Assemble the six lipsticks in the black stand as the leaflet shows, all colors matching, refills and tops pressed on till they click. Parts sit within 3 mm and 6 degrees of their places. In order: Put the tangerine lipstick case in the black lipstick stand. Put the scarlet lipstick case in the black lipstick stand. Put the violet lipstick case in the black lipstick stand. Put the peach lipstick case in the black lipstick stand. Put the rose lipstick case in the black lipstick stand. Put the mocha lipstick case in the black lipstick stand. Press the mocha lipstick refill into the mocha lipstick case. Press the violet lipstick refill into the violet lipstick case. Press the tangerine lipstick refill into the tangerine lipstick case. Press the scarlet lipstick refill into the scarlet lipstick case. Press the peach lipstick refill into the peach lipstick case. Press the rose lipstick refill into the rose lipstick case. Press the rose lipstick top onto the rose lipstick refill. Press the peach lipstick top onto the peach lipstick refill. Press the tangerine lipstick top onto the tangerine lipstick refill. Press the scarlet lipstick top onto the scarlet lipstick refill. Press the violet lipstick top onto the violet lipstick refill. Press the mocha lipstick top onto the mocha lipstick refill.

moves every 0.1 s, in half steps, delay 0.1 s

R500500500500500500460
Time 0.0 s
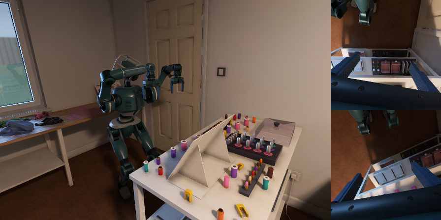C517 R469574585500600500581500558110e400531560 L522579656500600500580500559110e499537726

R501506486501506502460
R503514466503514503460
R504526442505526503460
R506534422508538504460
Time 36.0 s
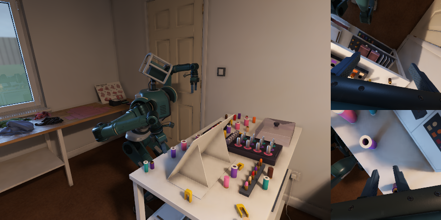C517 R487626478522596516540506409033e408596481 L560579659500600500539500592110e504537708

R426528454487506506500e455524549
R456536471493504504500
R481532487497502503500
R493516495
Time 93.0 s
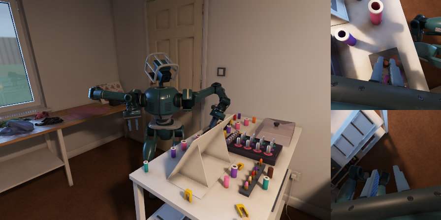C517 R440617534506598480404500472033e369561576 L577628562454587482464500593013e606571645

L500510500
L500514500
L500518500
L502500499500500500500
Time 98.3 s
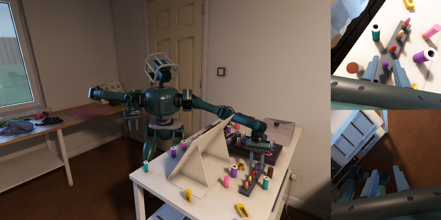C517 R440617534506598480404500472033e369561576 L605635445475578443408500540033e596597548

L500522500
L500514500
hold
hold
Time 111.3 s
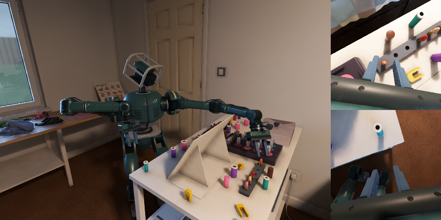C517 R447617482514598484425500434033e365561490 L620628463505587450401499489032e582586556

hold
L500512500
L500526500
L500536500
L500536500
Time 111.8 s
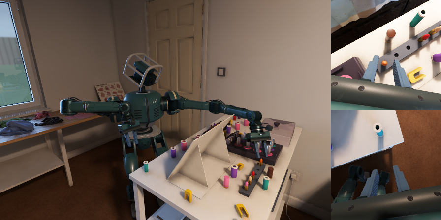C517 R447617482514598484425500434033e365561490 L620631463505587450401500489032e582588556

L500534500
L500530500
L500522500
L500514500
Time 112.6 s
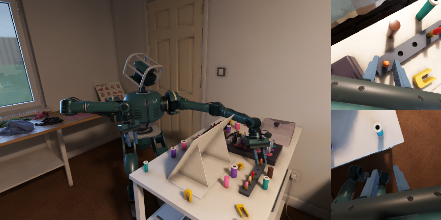C517 R447617482514598484425500434033e365561490 L621640463505587450401500489032e582592556

hold
L500500500500500500500
hold
L500500500
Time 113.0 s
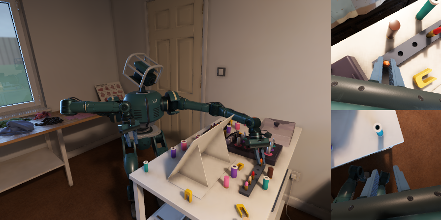C517 R447617482514598484425500434033e365561490 L621640463505587451401500489014e582591556

hold
L500492500
L498476501e502482506
L498460507499510496500
L497452518500522490500
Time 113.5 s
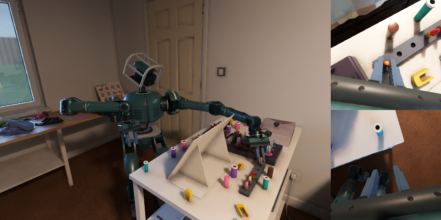C517 R447617482514598484425500434033e365561490 L620636463505587450401500490013e582590556

L493452529499536486500
L492452538496548483500
L490458544496556480500
L488462546496558480500
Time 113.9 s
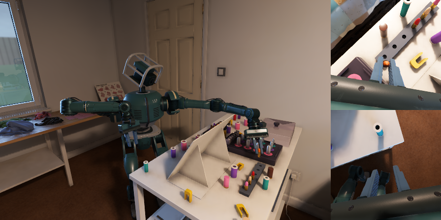C517 R447617482514598484425500434033e365561490 L619626470501585447402512518013e585587564

L487466544495558481500
L488468546495558481500
L488472549496558483500
L488474549496558483500
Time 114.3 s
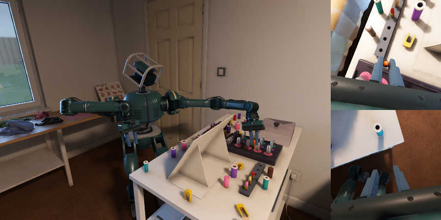C517 R447617482514598484425500434033e365561490 L616619480491583446421527555013e587586574

L488474549498558481500
L488478551499558480500
Re500500500 L489480553501556479500e503488529
L490482554501556476500
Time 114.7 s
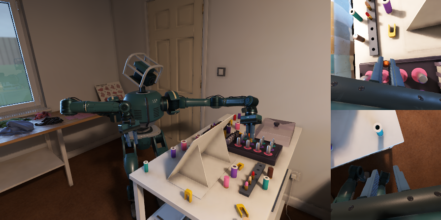C517 R447617482514598484425500434033e365561490 L614614490481584450455538581013e588585580

L491484556501556473500
L491490556503554472500
L493494558504552471500
L494496556505552468500
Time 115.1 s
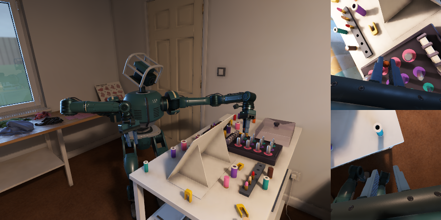C517 R447617482514598484425500434033e365561490 L612611502480589459498542591013e589584587

L497498557503552466500
L500502557503552466500
L500506560503550466500
L501508558503550469500
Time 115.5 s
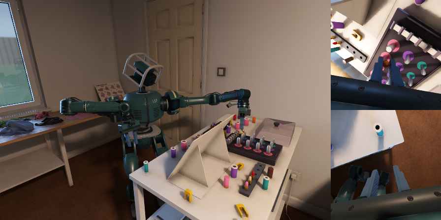C517 R447617482514598484425500434033e365561490 L611611514489594467542535584013e589584595

L502508563506552469500
L504510561508554472500
L503512564511554473500
L505512566513554474500
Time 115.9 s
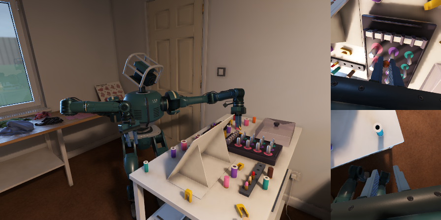C517 R447617482514598484425500434033e365561490 L612612525498596472572521566013e587584606

L506512567514554476500
L506512567517554476500
L506514570518554478500
L505512573519552479500e481504546
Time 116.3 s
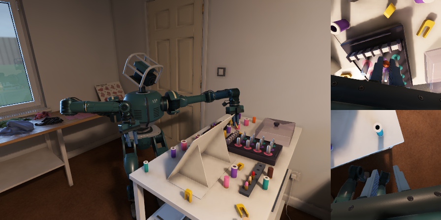C517 R447617482514598484425500434033e365561490 L613615541508598482596497528013e584584616

L505510576522552479500e478506549
L501508577523554481500e474504550
L499508578523554484500e471502552
L498508579524554485500e465500555
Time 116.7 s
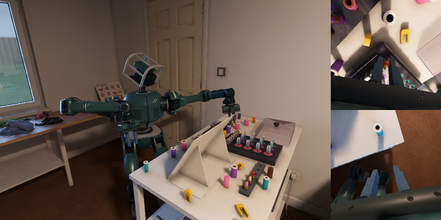C517 R447617482514598484425500434033e365561490 L613617557517598493598482489013e579584627

L498504579527554489500
L494502578530554489500
L492500576531552490500
L491500574531552490500
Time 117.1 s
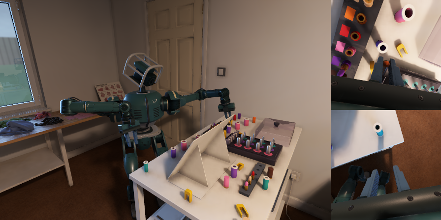C517 R447617482514598484425500434033e365561490 L612618574525597503583480448013e571583638

L490500573531552490500e456496544
L490502570532550489500
L492504566533548486500
L492510560530546486500
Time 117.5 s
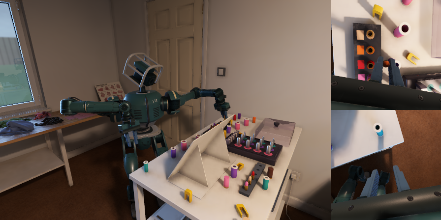C517 R447617482514598484425500434033e365561490 L610618589536592514557490419013e562582647

L492518548524538488500
L494528528514522491500e463504525
L498526510506510495500e483504511
L500514503e494504505
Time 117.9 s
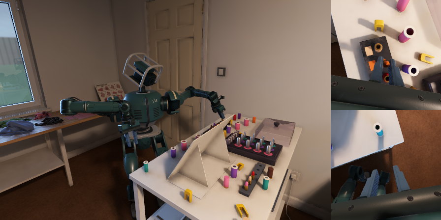C517 R447617482514598484425500434033e365561490 L609623598547586518537500407013e551580655

hold
hold
hold
L500502500
L500504503
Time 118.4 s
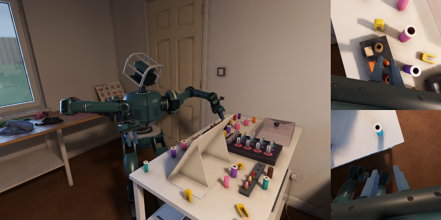C517 R447617482514598484425500434033e365561490 L609624598547586518536500407013e550581655

L500508503
L500510500
L500510500
L500512500
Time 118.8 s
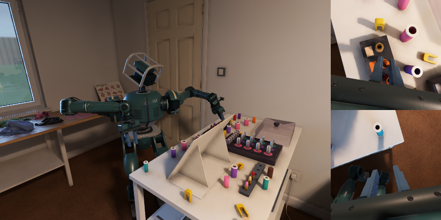C517 R447617482514598484425500434033e365561490 L609625598547586518536500407013e550580655

L500512500
L500510500
L499510498
L499512498
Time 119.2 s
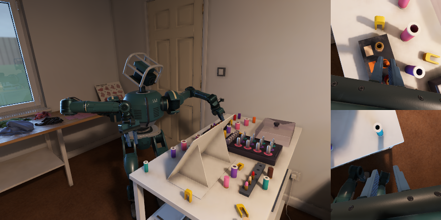C517 R447617482514598484425500434033e365561490 L609627598547586518536500407013e550580655

L500512500
L500510500
L500514500
L500520500
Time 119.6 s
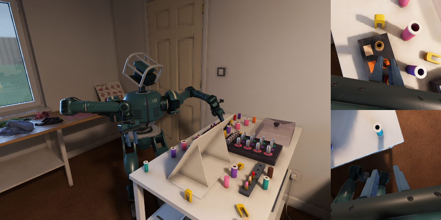C517 R447617482514598484425500434033e365561490 L609629598548586518536500407013e550580655

L500524500
L500500500
hold
hold
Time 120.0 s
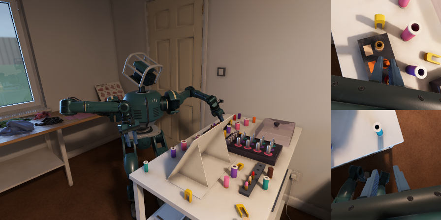C517 R447617482514598484425500434033e365561490 L609629598548586519537500407013e550580655

L500500500
hold
hold
L500502500500500500519
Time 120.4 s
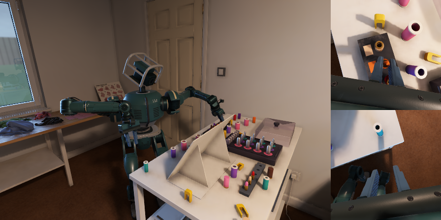C517 R447617482514598484425500434033e365561490 L609629598547586518536500407013e550580655

hold
L500500500
hold
hold
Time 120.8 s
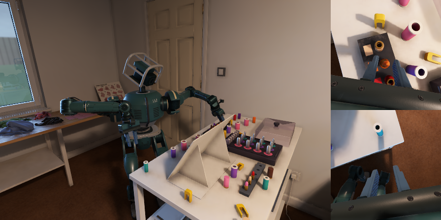C517 R447617482514598484425500434033e365561490 L609629598547586518536500407032e550580655

hold
L500494500
L500478500
L501460502
L504446502e502496499
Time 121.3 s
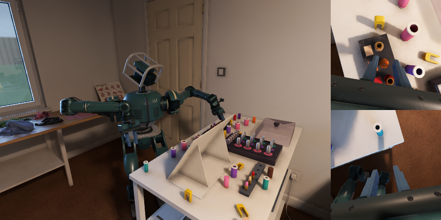C517 R447617482514598484425500434033e365561490 L609626598547586518536500407032e550579655

L514444501e509502495
L535454502
L548470505
L549482504
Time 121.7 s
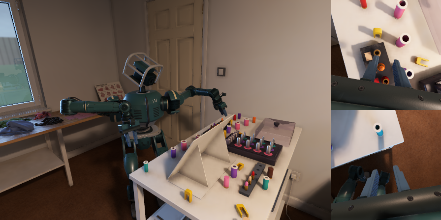C517 R447617482514598484425500434033e365561490 L614616599547586518536500407032e552579654

L538488502
hold
hold
L500500500
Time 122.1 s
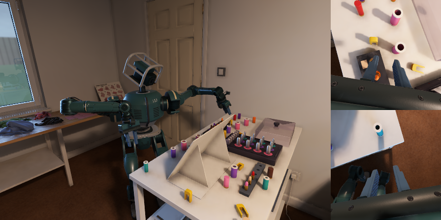C517 R447617482514598484425500434033e365561490 L620613599547587518536500407032e555578652

hold
hold
B500499502
B499497505
B498494508
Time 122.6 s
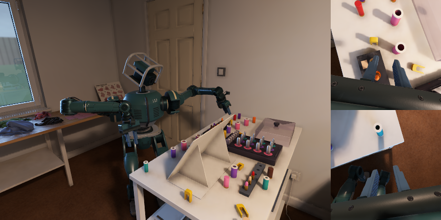C517 R447617482514598484425500433033e365561489 L620614600547586518537500407032e555578652

B498492511
B497491514
B497490517
B496488519
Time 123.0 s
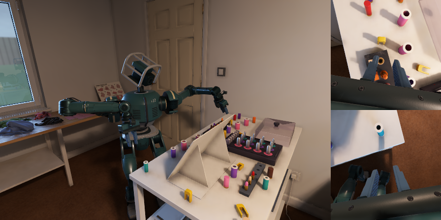C517 R447617481514598485428500431033e365561487 L615614606546586520540500408032e549578655

B496485522
B495483525
B495482527
B495481530
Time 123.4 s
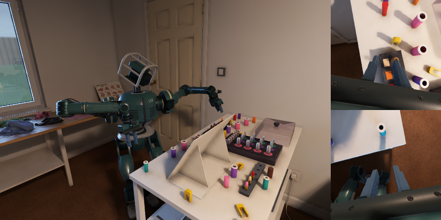C517 R448617481515598486432500426033e365561481 L607613616545586523546500411032e538578661

B494479533
B494477535
B493475537
B493474540
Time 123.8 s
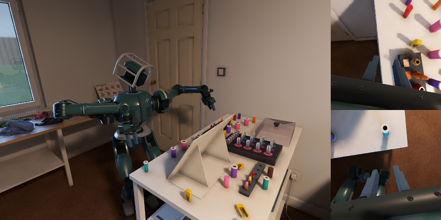C517 R448617481516598487440500420033e366561473 L593614631543586527554500416032e522578668

B493473542
B493471544
B492470546
B491468548
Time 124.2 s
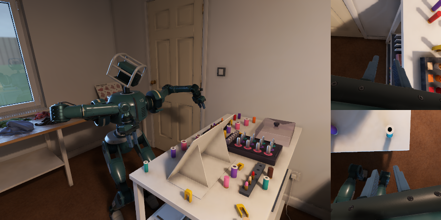C517 R449617480518598489451500413033e368561462 L574614647539586532564500423032e499578675

B491467550
B491466552
B491465554
B491464555
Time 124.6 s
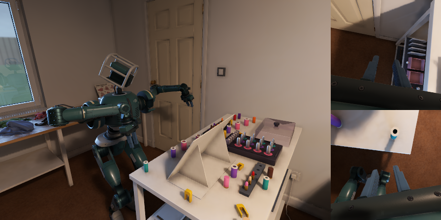C517 R450617479519598492464500407033e373561450 L549613663534586538575500434032e471578680

B491462557
B491461558
B490461559
B490461560
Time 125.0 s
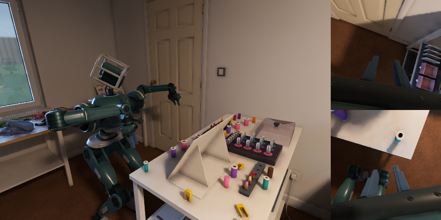C517 R451617479520598495480500402033e380561437 L518613676527586543585500447032e438578680

B490460562
B490459563
B490458563
B489458564
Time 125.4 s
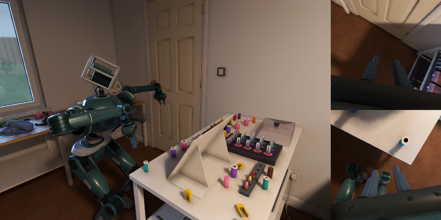C517 R452617478521598499498500400033e390561425 L482614685519586547593500464032e404578674

B489458564
B489458564
B490457565
B490456566
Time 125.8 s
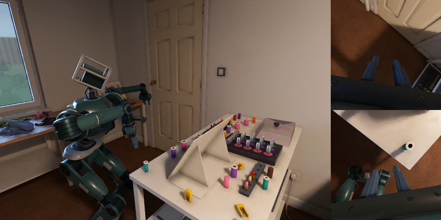C517 R453617478521598503517500401033e402561414 L444614687510586549598500482032e369578661

B490456566
B489457565
B489458564
B489458564
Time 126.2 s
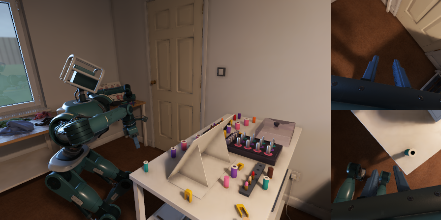C517 R455617478520598507536500407033e417561405 L406613681500586550600500501032e337578642

B490457565
B490458564
B490459563
B490460562
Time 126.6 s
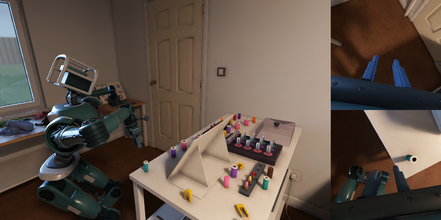C517 R456617479518598511553500415033e433561400 L370613669490586550598500520032e310578617

B490460561
B490460560
B490461558
B490462557
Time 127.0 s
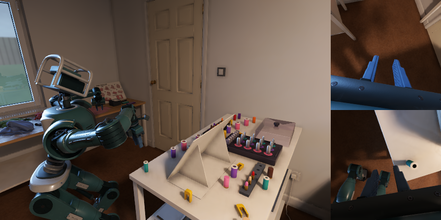C517 R457617479516598514567500426033e448561398 L338613651482586547593500537032e288578589

B491463556
B491464555
B491466553
B491467551
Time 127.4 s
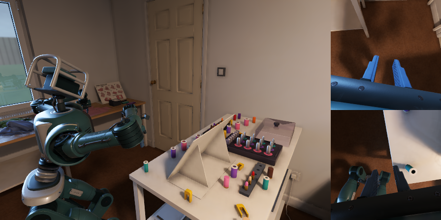C517 R458617480513598516578500438033e463561398 L313613630474586543586500552032e274578560

B492468549
B492469547
B492470545
B492472543
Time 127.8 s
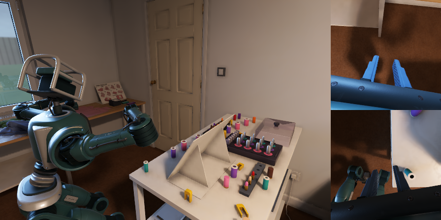C517 R459617481511598518586500449033e476561400 L294613608468586539577500563032e265578533

B493473541
B494475538
B494476536
B494478533
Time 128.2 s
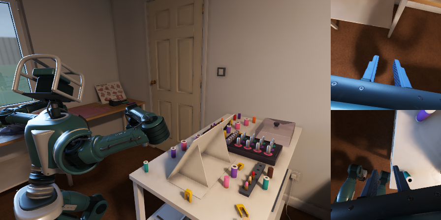C517 R460617481509598519592500460033e486561404 L281613589464586535569500572032e260578510

B494480531
B494482529
B495483526
B496484524
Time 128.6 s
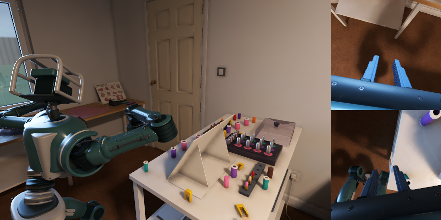C517 R460617482507598520595500468033e493561407 L272614573461586532563500578032e259578492

B496486521
B497489518
B497491515
B498492512
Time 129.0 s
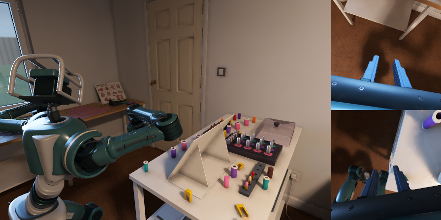C517 R460617482506598520596500473033e498561410 L267613563459586530558500581032e259578480

B498493509
B499496506
B499498504
hold
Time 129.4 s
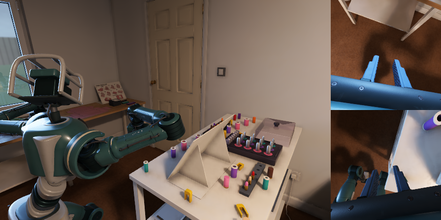C517 R460617482505598520597500476033e501561411 L266613557458586529556500583032e259578474

hold
hold
hold
hold
R510478497502502499500
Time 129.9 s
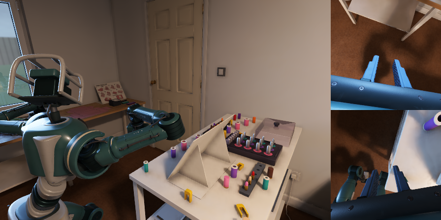C517 R460617483505598520597500476033e501561411 L265614557458586528556500583032e259578474

R525454493502504499500
R549436484504506499500
R569432477506510498500
R585432472507512496500
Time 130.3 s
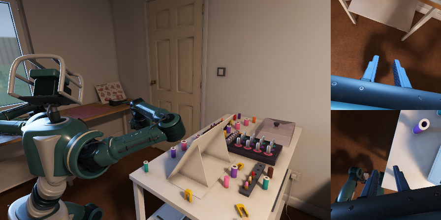C517 R467607480507597522596499473033e501560405 L265614557458586528556500583032e259578474

R590438471507512496500
R592440471509514495500
R594444470509514495500e493508447
R596446468509514495500
